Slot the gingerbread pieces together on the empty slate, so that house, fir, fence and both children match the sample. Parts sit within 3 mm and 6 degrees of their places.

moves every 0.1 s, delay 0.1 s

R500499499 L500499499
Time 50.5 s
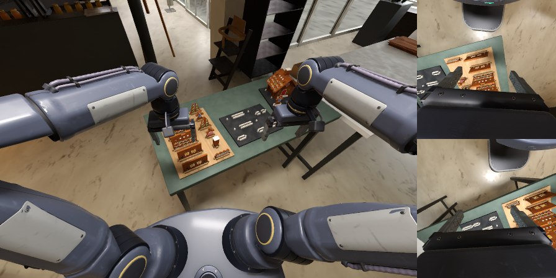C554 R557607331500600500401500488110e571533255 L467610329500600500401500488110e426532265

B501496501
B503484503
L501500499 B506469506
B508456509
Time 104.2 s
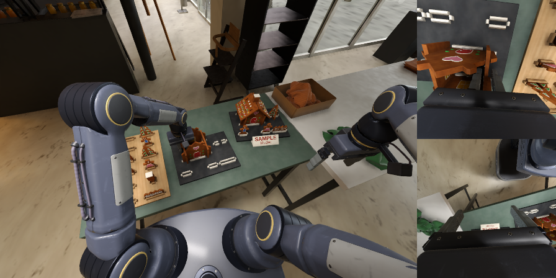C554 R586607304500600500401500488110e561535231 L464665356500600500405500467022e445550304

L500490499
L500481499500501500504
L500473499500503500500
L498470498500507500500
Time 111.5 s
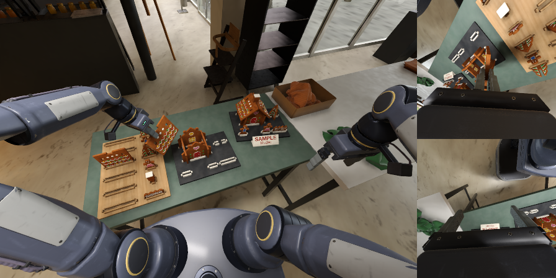C554 R586607304500600500401500488110e561535231 L445623346535593512415526546008e414536268

L553484518496484489500
L551485517496485489500
L549487516496486489500
L545494515495486488500
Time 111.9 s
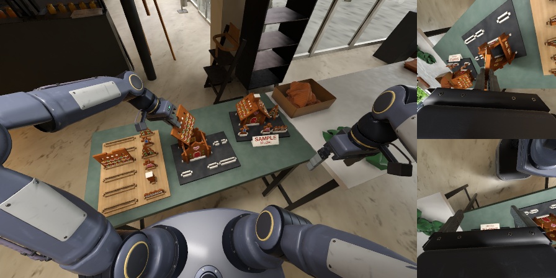C554 R586607304500600500401500488110e561535231 L467616354546587516412542524008e418537275

L538503513494485488500
L528515509494486489500e509505518
L520526506494486489500
L510539503493487488500
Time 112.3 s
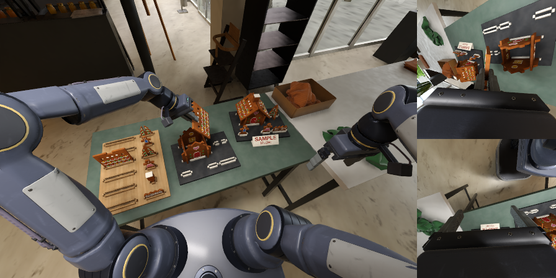C554 R586607304500600500401500488110e561535231 L484618359556581519418557502008e422539282

L503546501493488488500
L499544499494489490500
L499536498495492493500
L499523498497495496500
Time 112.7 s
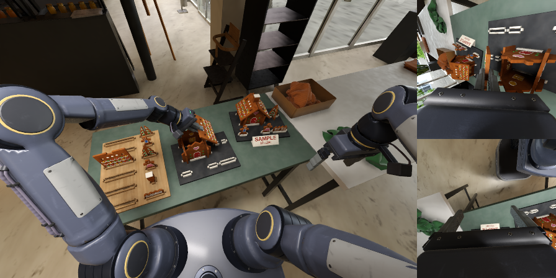C554 R586607304500600500401500488110e561535231 L487636361565573522430569482008e419546293

L499514499
L499506499
hold
L500500499
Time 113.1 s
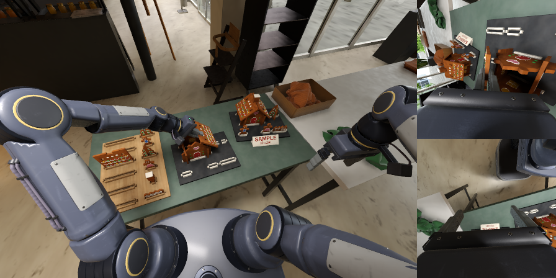C554 R586607304500600500401500488110e561535231 L487643361567571523433570477008e417550297

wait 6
L499499499
hold
hold
hold
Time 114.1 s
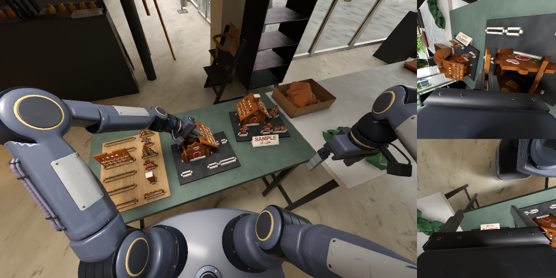C554 R586607304500600500401500488110e561535231 L487643361566571523433570477008e416550297

L497501497500500499500
L494504496
L491506496
L492507496
L493507497
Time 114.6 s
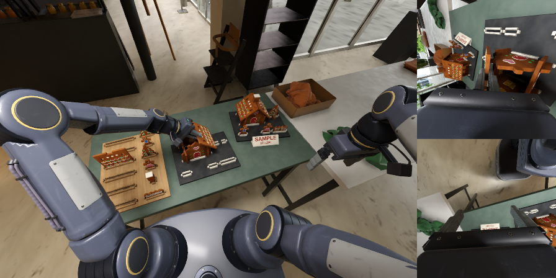C554 R586607304500600500401500488110e561535231 L485645360567571523433571477008e414551297

L494505497
L496502498
hold
hold
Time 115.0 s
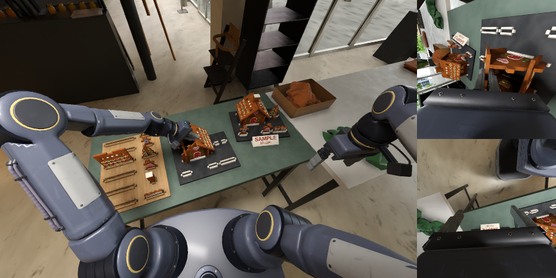C554 R586607304500600500401500488110e561535231 L483647359567570523434571477008e412552298

L499500499500500500515
hold
hold
hold
hold
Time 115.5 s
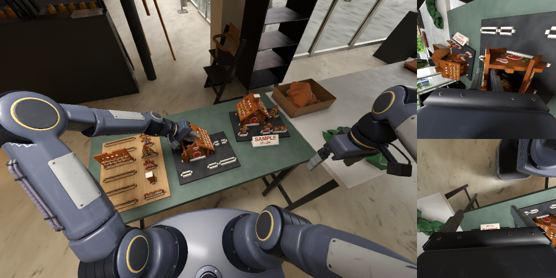C554 R586607304500600500401500488110e561535231 L483647359567570523433571477023e412552298

hold
L499499498
L495495497
L491490496
L488484495499499501500
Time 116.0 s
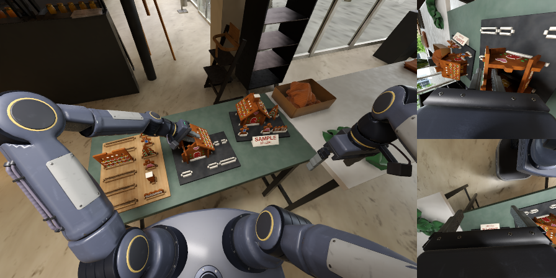C554 R586607304500600500401500488110e561535231 L481646359567570523433571477023e412552297

L487481495497498503504
L491481496493495505500
L494482497491492506500
L490486498489490508500
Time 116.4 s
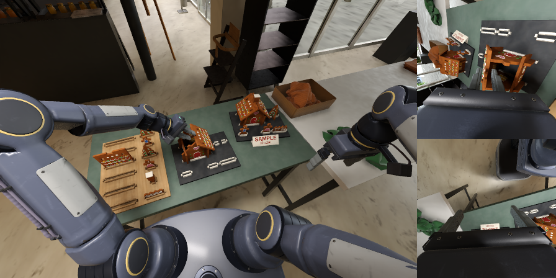C554 R586607304500600500401500488110e561535231 L477639357562575522432566469023e415546290

L483491498488489509500
L477496497488488510500
L474499496488487510500
L473501496489487510500
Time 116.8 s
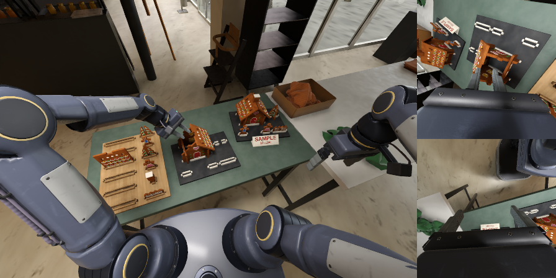C554 R586607304500600500401500488110e561535231 L469636356549586517431550447027e423540286

L472502497490487511500
L470503497490486511500
L469503496491486511500
L470504496492486511500
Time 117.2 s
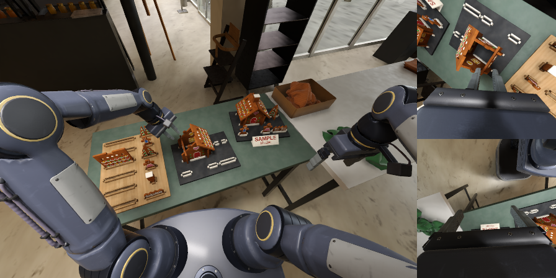C554 R586607304500600500401500488110e561535231 L457637355532594511438530428027e428538284

L469503496492486512500
L470503496492486512500
L469503496493485512500
L470503496495485512500
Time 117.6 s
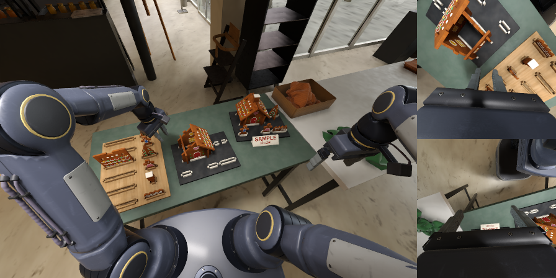C554 R586607304500600500401500488110e561535231 L445639354514599505451511414027e432538285

L469503496495485513500
L470502496495486513500
L468502496496486513500
L469502496497486513500
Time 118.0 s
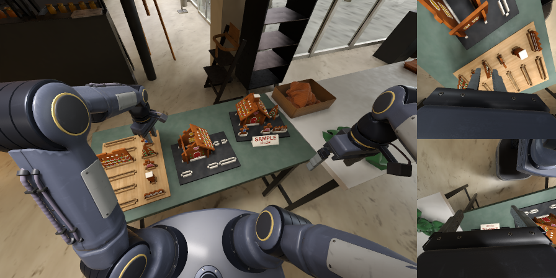C554 R586607304500600500401500488110e561535231 L432640353496600498470497405027e437538287

L469503496498485513500
L470503496499485514500
L470502496499486514500
L471502496500486514500
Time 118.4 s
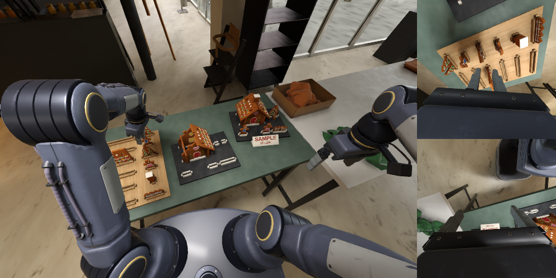C554 R586607304500600500401500488110e561535231 L419641351478597493492491401027e443540291

L471504496500486514500
L474505496501486515500
L477507497502486515500
L482510497502487514500
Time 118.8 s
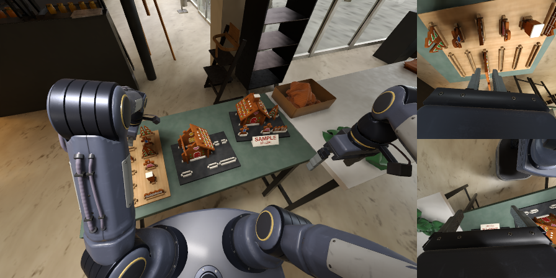C554 R586607304500600500401500488110e561535231 L407643350460591486515492401027e450544296

L488514498502489512500
L493515498502492510500
L496514498502494508500
L497511497501497505500
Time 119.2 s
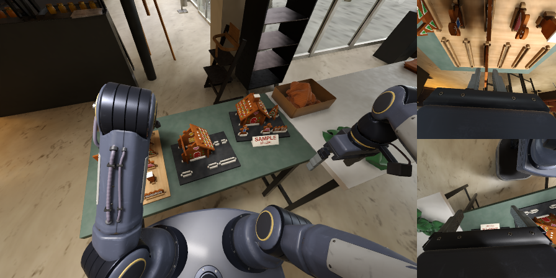C554 R586607304500600500401500488110e561535231 L403649349448583482530498405027e458551303

L496508497
L496504498
hold
hold
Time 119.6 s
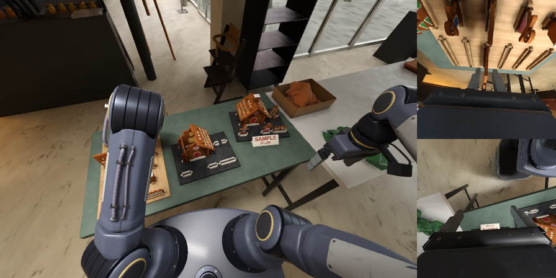C554 R586607304500600500401500488110e561535231 L401652349446582481532500405027e461554306

hold
L497503498
L494509497
L490515496
L488517495501499500500
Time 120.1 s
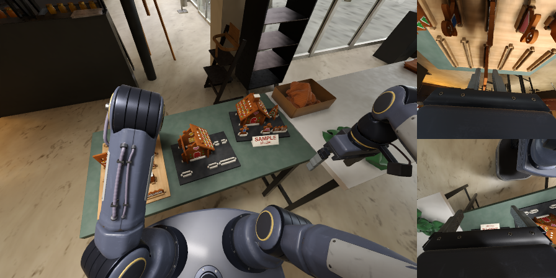C554 R586607304500600500401500488110e561535231 L400655348446582481532500405027e460555307

L490514495
L493508497500500500474
L497504499
L499501499
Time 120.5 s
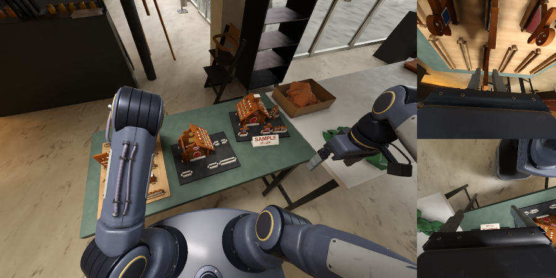C554 R586607304500600500401500488110e561535231 L396660347446582481533500406027e459558310

hold
hold
hold
hold
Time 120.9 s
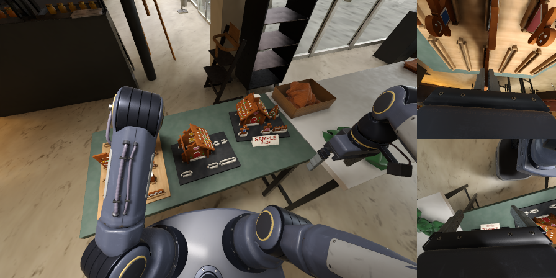C554 R586607304500600500401500488110e561535231 L396660347446582481533500405008e459558310

hold
L499494499
L499487499
L500477499500502500500
L500470500499505500500
L499466500497510500500
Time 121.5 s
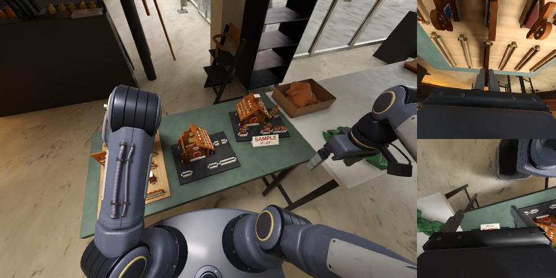C554 R586607304500600500401500488110e561535231 L396656347446582482532500405008e458555307

L499466500496514500500
L501466500496515501500
L503467500496516501500
L509473500495516502500
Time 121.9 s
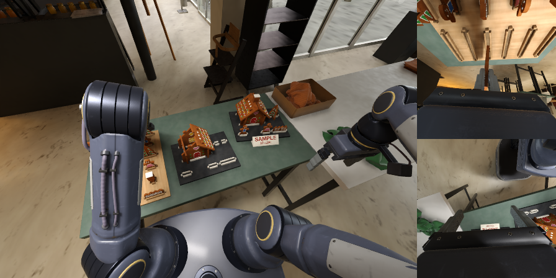C554 R586607304500600500401500488110e561535231 L396641347443581488514495401008e457546298

L514479499494517502500
L521484499494517502500
L525489498495516502500
L530495497495516503500
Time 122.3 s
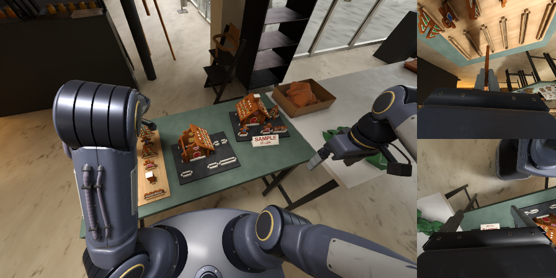C554 R586607304500600500401500488110e561535231 L402632348440580496490488401008e458540289

L532498497494516503500
L534500497494515504500
L535502497494515504500
L536503497494515504500
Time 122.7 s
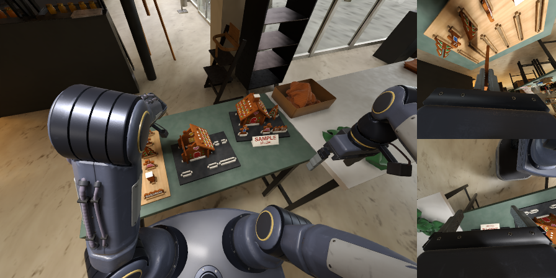C554 R586607304500600500401500488110e561535231 L416631347436577504468479408008e463539283

L536503498494515504500
L537502497494516505500
L536502497494515505500
L536502497493515505500
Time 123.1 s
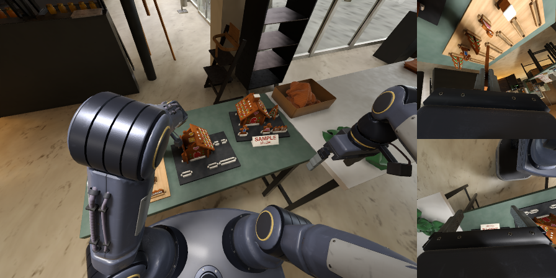C554 R586607304500600500401500488110e561535231 L431632346433573512450468419008e471539279

L535502498493514506500
L535502498493514506500
L536502497493514507500
L535503497493514507500
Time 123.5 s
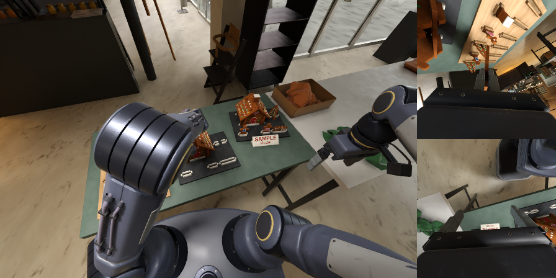C554 R586607304500600500401500488110e561535231 L446633346431569520438456435008e478541276

L534503497494514507500
L534504498493514507500
L531506497493514508500
L527509498493513508500
